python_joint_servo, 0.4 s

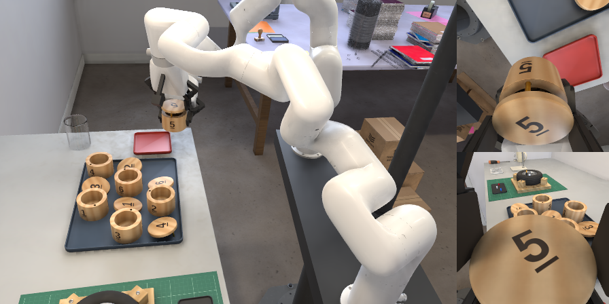R joints -9 11 2 125 76 71 -133, 548 -179 145, 16 91 -39, 99 -17 0, 74. L joints -123 -64 105 31 80 103 102, 550 -173 206, -11 -25 -96, 95 -31 -2, 74. Camera 469 823 734, -8 -81 -58, -100 4 7
right.servo_j([-0.149, 0.195, 0.043, 2.185, 1.321, 1.233, -2.322])
right.gripper.move(0.074)
left.servo_j([-2.150, -1.123, 1.831, 0.538, 1.404, 1.801, 1.780])
left.gripper.move(0.074)

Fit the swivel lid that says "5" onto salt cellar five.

right.servo_j([-0.150, 0.195, 0.042, 2.186, 1.322, 1.236, -2.324])
right.gripper.move(0.064)
left.servo_j([-2.074, -1.114, 1.814, 0.666, 1.396, 1.769, 1.723])
left.gripper.move(0.064)
